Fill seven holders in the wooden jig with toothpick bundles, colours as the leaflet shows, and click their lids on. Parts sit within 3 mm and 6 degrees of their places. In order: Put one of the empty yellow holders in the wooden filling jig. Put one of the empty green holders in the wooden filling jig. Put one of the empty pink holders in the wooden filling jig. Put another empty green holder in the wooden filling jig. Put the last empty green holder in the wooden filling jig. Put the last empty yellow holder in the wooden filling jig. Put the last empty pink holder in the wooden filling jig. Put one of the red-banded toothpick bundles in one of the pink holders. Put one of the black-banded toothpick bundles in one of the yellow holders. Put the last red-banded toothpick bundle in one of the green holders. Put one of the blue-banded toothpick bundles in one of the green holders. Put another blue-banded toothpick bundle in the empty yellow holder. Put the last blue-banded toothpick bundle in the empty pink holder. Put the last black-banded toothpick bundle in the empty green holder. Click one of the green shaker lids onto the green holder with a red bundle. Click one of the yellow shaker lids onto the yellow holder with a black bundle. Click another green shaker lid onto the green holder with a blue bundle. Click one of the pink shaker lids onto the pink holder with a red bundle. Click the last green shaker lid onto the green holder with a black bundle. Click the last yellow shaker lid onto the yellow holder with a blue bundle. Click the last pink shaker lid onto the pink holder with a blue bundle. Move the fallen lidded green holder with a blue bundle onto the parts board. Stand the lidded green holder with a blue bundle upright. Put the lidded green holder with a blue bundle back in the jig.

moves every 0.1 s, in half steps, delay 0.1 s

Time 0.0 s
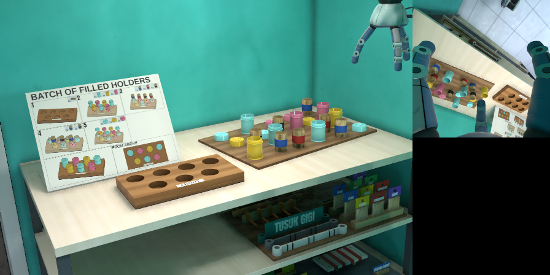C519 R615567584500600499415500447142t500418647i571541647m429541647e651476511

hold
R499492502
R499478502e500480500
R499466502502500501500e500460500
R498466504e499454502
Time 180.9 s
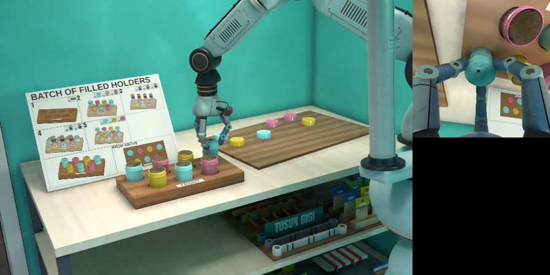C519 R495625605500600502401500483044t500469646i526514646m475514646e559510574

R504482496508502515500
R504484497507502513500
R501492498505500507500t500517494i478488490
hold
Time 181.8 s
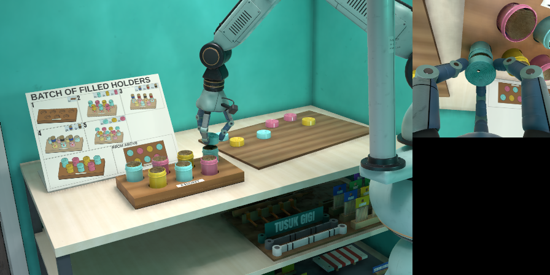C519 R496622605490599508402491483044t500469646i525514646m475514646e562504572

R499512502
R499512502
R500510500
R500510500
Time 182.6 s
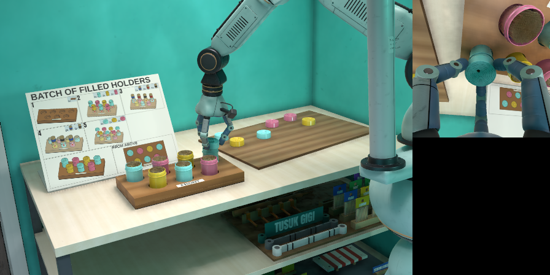C519 R495626605492600507402494483044t500469646i525514646m475514646e560507573

R497504501498500499500
R494502504497500496500
R494502504496500491500
R495504502493500487500
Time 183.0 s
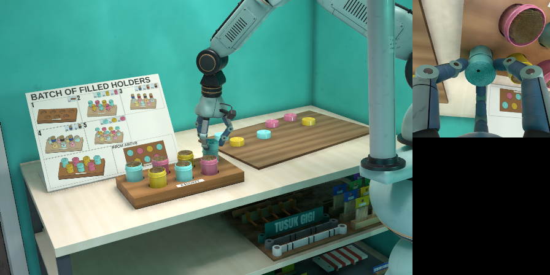C519 R495627605495600505401496483044t500469646i525514646m475514646e559510574

R496504503491500487500
R499506502493500487500
R500508500496500491500
R501508498
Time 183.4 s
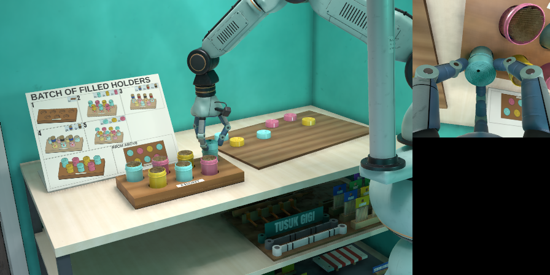C519 R494628606504600500401504483044t500469646i525514646m475514646e556515575

R501510498
R500510500
R500510500
R500514500
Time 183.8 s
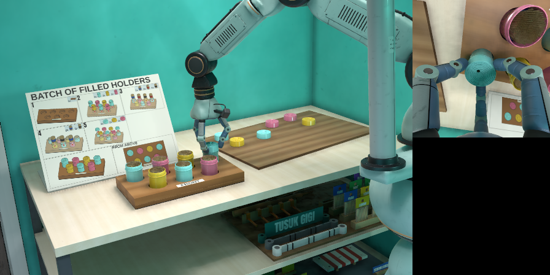C519 R495629605505600499401505483044t500469646i525514646m475514645e555516575

R500518500
R503520499
R499500502t500518494m521489491
R500498500
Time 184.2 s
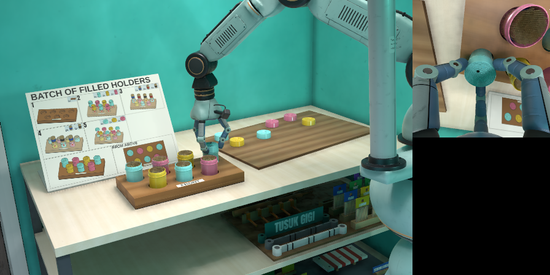C519 R495630605505600499401504483043t500469646i525514645m475514645e555516576

R500502500
hold
hold
hold
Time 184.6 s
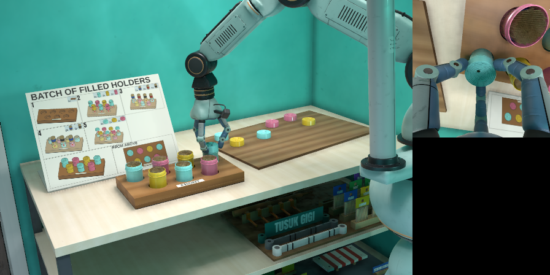C519 R494630605505600499401505483044t500469646i525515646m474514646e555516576

R501500498t500513496i484490494m517491494
R503496499t500505499i494497498m506497498
R502484501t500499500i501500500m499500500
R501470503t500497500i502501500m497501500
R506464514500498500500t500495500i504502500m496502500
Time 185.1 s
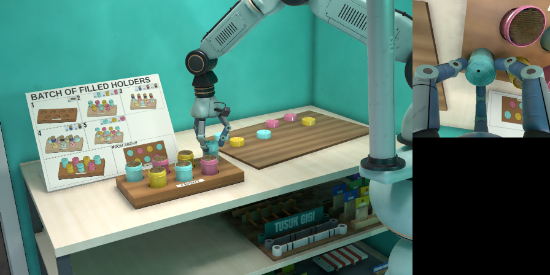C519 R495626605505600499402505483048t500467646i527516646m472515646e556514575

R514464534500496500500t500490500i510506500m491506500
R528474561500490500500t500493500i509505500
R536486583499486502500i506503500m495504500
R539494596501482503500
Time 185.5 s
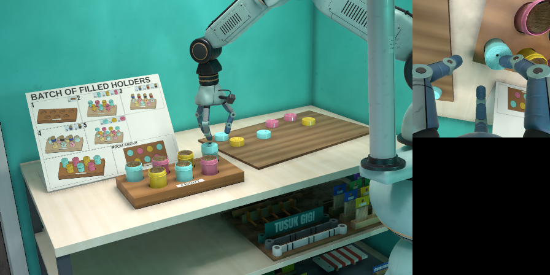C519 R500620618504600499403504477067t500458646i536521646m464520646e561512580

R541500597502480501500
R543502598502478501500
R543508598501476503500
R540520594501476503500
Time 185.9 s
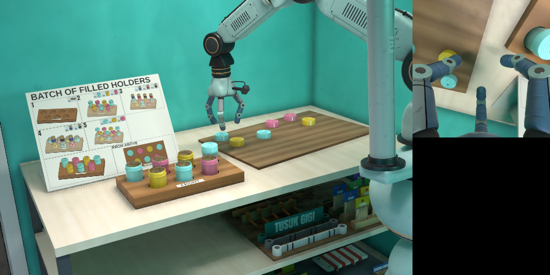C519 R509621639502600500408502461067t500458646i536521646m464521646e566516590

R536534588501478503500
R529554571501480503500
R522568549502484501500
R511560528502488501500
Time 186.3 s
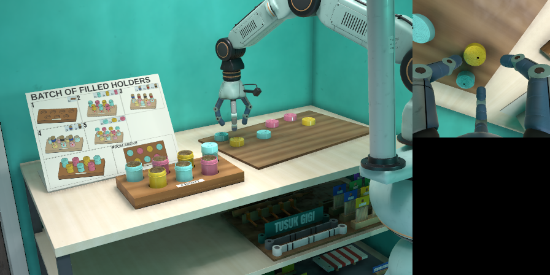C519 R516632655501600500415500447067t500458646i536521646m464521646e568528600

R502540510502492501500
R502520501
hold
R500498500
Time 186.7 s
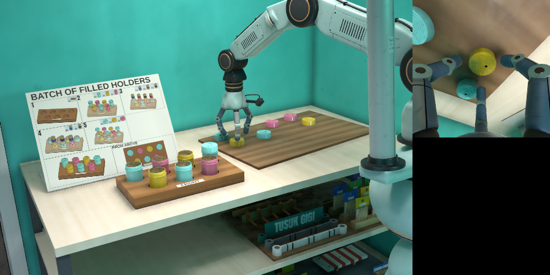C519 R516638656500600500417500444067t500458646i536521646m464521646e568531601

hold
R498502499t500505500i496498500m504498500
R502516496
R504530493t500505500i496498500
R503530495t500505500i496498500m504498500
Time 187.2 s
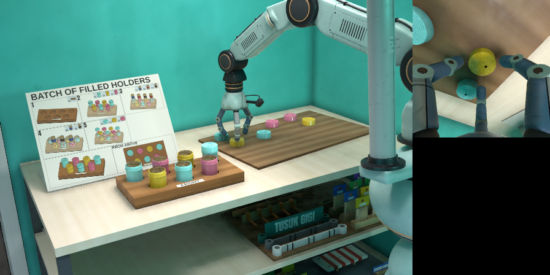C519 R516640656500600500417501444060t500462646i533519646m467519646e567532601

R502520496t500505500i496498500m504498500
R501510498t500505500i496498500m503498500
R500504500t500505500i496498500m503498500
Rt500505500i496498500m503498500
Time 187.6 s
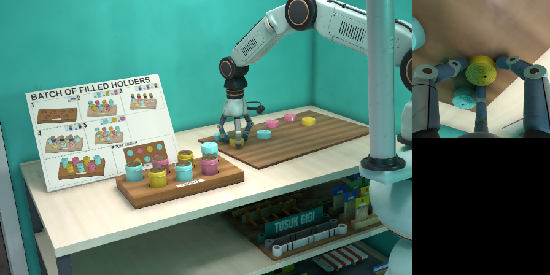C519 R517644655500600500417501444050t500469646i529517646m471517646e567534601

Rt500505500i496498500m503498500
Rt500503499i496497499m504497499
Rt500509496i488492495m513493495
Rt500516493i480488491m521488491
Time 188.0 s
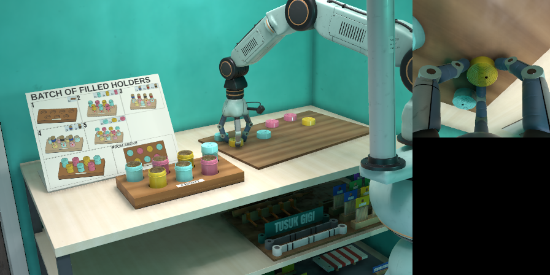C519 R517644655500600500417501444046t500471646i527516646m472516646e567534601

R500498500t500517493i479488490m521488491
R500484500
R500466500
R496440494
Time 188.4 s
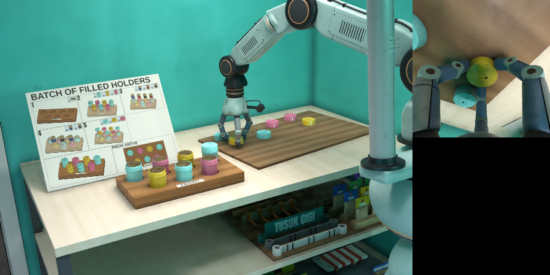C519 R517640655500600500417500444044t500472646i526515646m473516646e567531601

R492418485499498502500
R478416464501494503500
R462428443501492503500
R450452426501490503500
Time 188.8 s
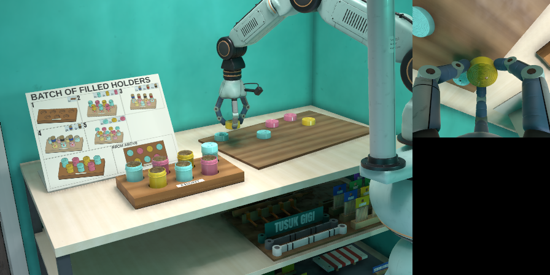C519 R512623647498600501419499441044t500472646i526515646m473516646e568518594

R444474416503488504500
R441488412503488504500
R439496411502486505500
R440500409504484506500
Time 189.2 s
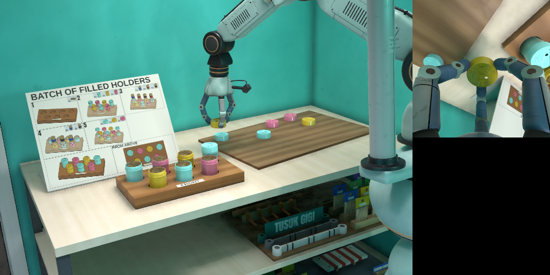C519 R499619628495600503425498434044t500472646i526515646m473516646e564512584

R442500410504486506500
R440498409502486505500
R441500412502486505500
R443504413502488505500
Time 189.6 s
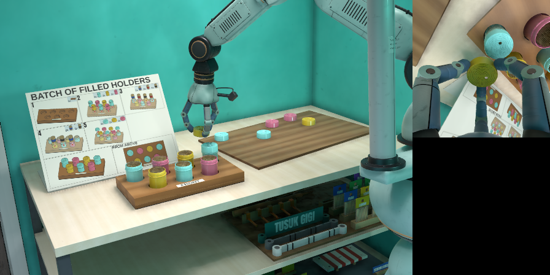C519 R486619609490599505433498426044t500472646i526515646m473516646e558510574

R449508423502490505500
R462514443500492504500i479489491
R478516469
R492510489499498502500
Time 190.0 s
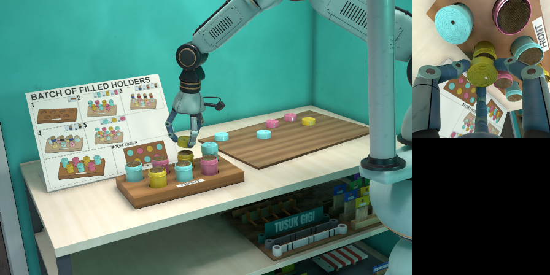C519 R477622596488599506437497422044t500472646i526515646m473516646e554512568

hold
R500500500
hold
hold
R504502502497500501500
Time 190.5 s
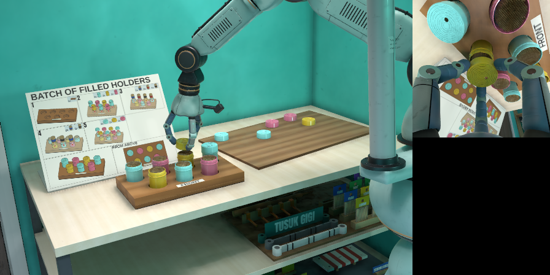C519 R477622596487599505438496422044t500472646i526515646m473516646e554512568

R507504504493500501500
R505506503
R501510503
R500510500
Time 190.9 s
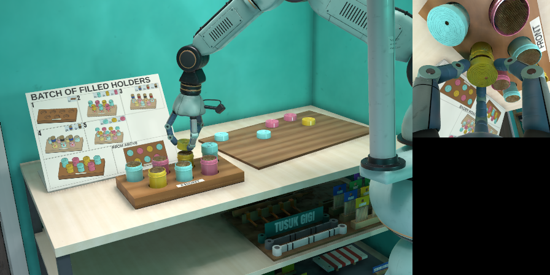C519 R478623596487599502438493422044t500472646i526515646m473516646e554513569

R500510500
R500508500
R500506500
R500506500
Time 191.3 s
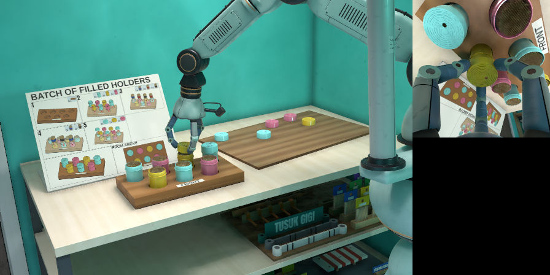C519 R478625596487599502438493422044t500472646i526515646m473516646e553514570

R500508500
R500506500
R499504502
R496504503
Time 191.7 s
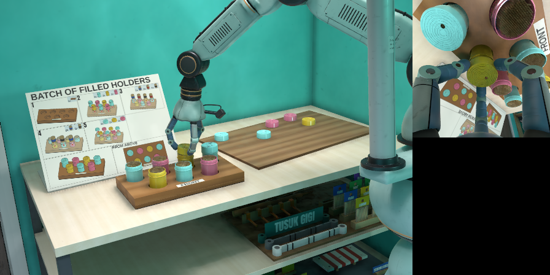C519 R478627596487599502438493422044t500472646i526515646m473516646e553515570

R494504504499500497500
R493502501496500491500
R495502502494500486500
R496504503494500486500t500515494i479490491m521488491
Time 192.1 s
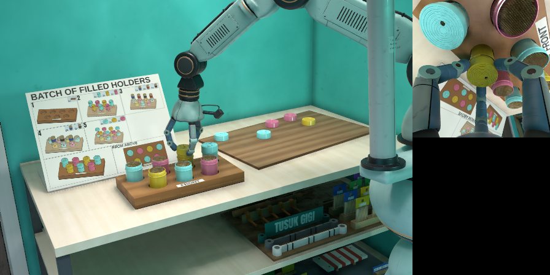C519 R477627597491600500437495422044t500472646i526515646m473516646e551519570

R497506501494500486500
R501508498
R503508499
R503508499
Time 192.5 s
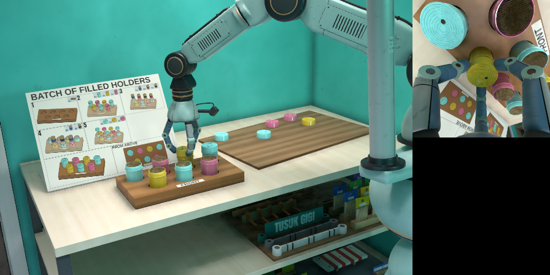C519 R477629597499600497437497422044t500472646i526516646m473516646e549524571

R500510500
R500512500
R500514500
R500518500
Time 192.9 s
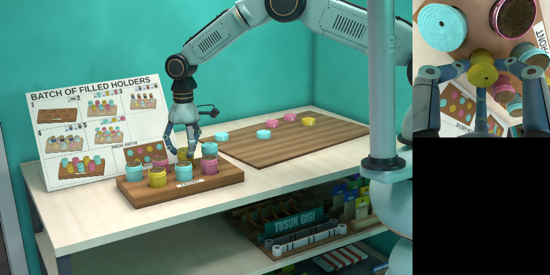C519 R477630597499600497437497422044t500473645i526516646m473516646e548524571

R500522500
R497502501500500500500
R500500500t500515494i480487491
hold
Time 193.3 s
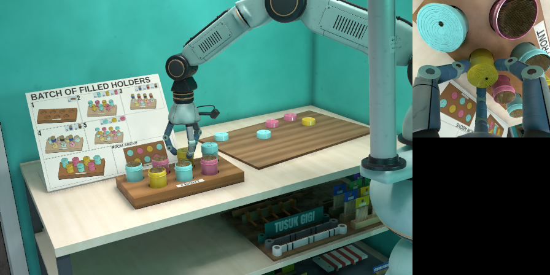C519 R477630597499600497437497422044t500473645i526516646m473516646e548524571

R500502500
hold
hold
R500500500498500499500t500514495i481490492m519489492
R500496500t500506498i491495497m509495497
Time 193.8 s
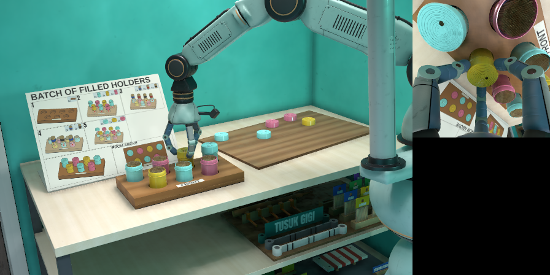C519 R477630597499600497437497422044t500473645i526515646m473516646e548524571

R500484500t500499500i501500500m499500500
R500470500t500498500i502501500m498501500
R505462512t500496500i503502500m497502500
R512460530500504500500t500489500i508505500m492505500
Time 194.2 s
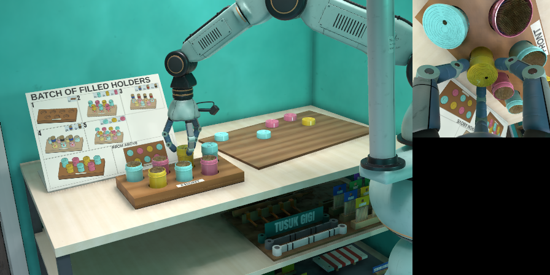C519 R477625597499600497437497422049t500470646i529517646m471517646e550521571

R521470560502510501500t500489500i508505500
R531486585504514502500i505503500m495502500
R536496597503516504500t500497501
R537498599504520504500
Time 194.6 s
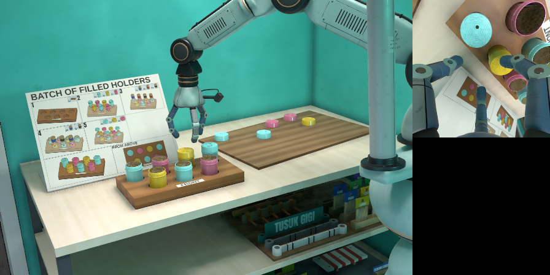C519 R482620612497600498431497427067t500459646i536521646m464521646e555520578

R537500599506524505500
R536500601505528507500
R537502599505528507500
R537502599506528505500
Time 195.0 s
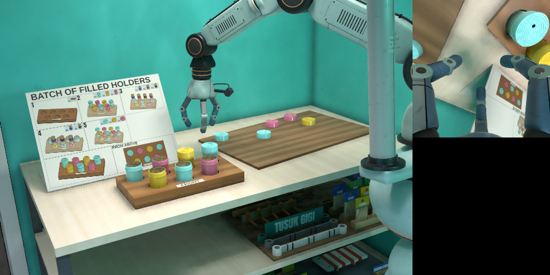C519 R490620634493600502419496442067t500458647i536521646m464521646e560522588

R537502599506528505500
R535506599507528508500
R536520597507526508500
R533534590506524505500i501500501
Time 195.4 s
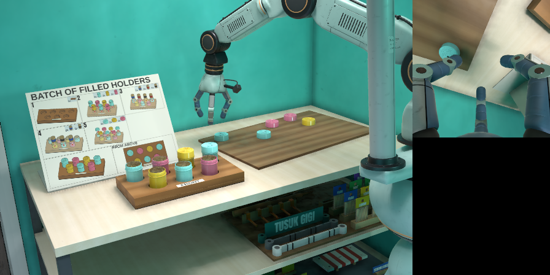C519 R498621656489599509409493460067t500458647i536521646m464521646e565528597

R527554574504522504500
R520568553504518504500
R512560529504512502500
R504540509504506502500
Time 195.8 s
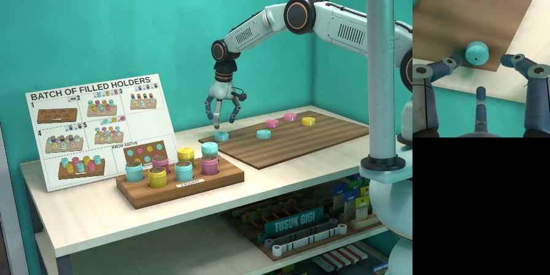C519 R504633670488598513404492474068t500458647i537521647m464521646e566540603

R499520502
R500506500502502501500
hold
hold
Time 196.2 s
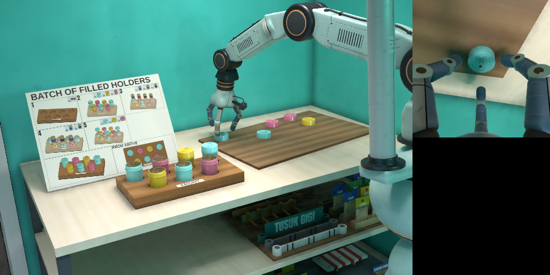C519 R504637671487598514403491476068t500458647i537521647m464521646e566540603

R501516498t500505500i495497500m504498501
R502530496
R502532496t500505500i495497500
R500522500t500506500i495497500m505498500
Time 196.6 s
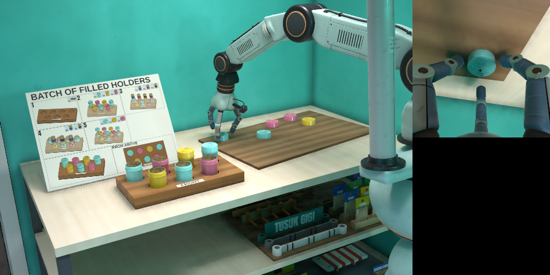C519 R504641670488598514403491476060t500462647i533519647m467519647e566543603

Rt500506500i495497500m505497500
R500502500t500506500i495497500m505497500
Rt500506500i495497500m505497500
Rt500501500i498499500m501500500
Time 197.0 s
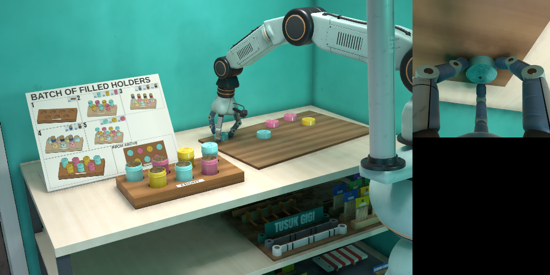C519 R504643670487598514403491476048t500469647i528516647m471516647e565544604

Rt500507498i491495497m509495497
Rt500513495i483490493m517490493
Rt500519492i477486488m523486489
R500498500t500518493
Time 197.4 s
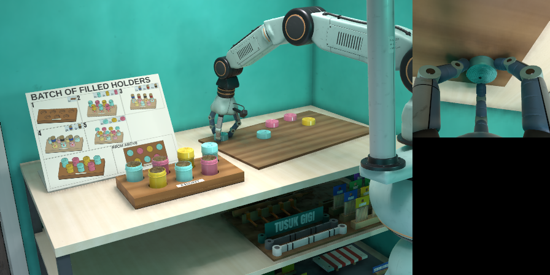C519 R504643670487598515403491476044t500471646i526515647m473515646e565544604

R500484500t500517493i478487489m522488490
R499466497
R497438492500498500500i479485490m517492493
R492414480
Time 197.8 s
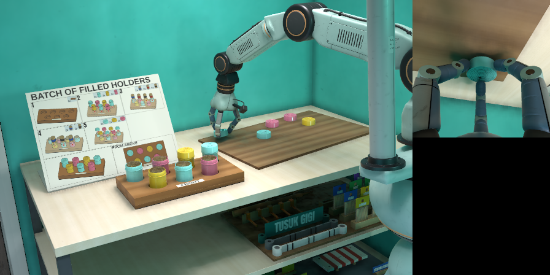C519 R504635670487598515404491475040t500472646i525516646m476512645e566538602

R483414453500494500500
R472432427499490502500
R463454410501486503500i480484489m517493493
R457474402501484503500
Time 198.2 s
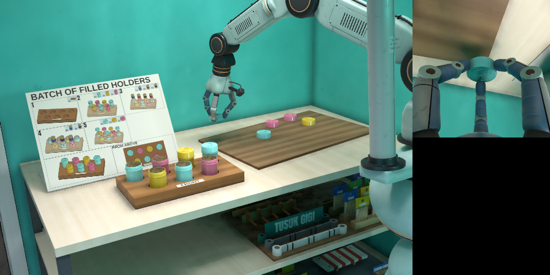C519 R498620656485598515406490468040t500472646i525516646m477513645e566521594

R453488398501482503500
R451498401503480504500
R448500400502478505500i480483489
R444500402502476505500
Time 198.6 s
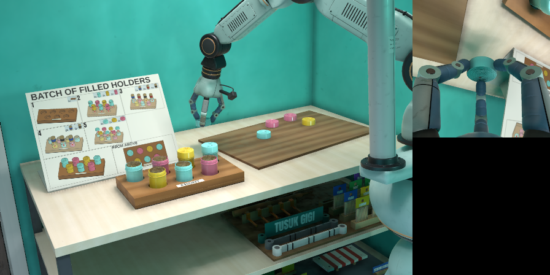C519 R487619634480597514412488454040t500472646i525515646m477513645e562513583

R442500406502476505500
R439500407502476505500
R437500408502476505500
R435500411502476505500
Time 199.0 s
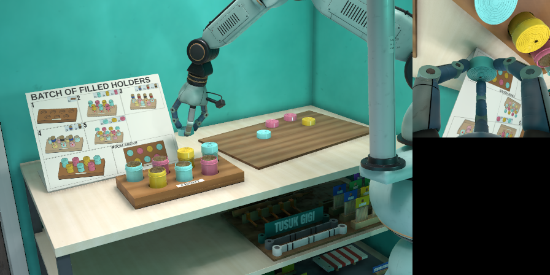C519 R474619613474596512422486439040t500472646i526515646m478513645e557512574

R430500413502478505500t500517493i480483489
R431500416502480505500
R427500418502480505500
R424500419502482505500i481483490m514493494
